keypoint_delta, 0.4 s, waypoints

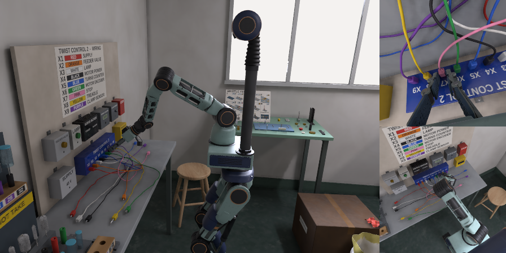R -454 651 1585, -76 64 10, -13 0 -99, 21. Base. Camera 744, 1 30 95, 100 -2 0

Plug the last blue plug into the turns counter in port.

R504499500501498506499498494 B500500500
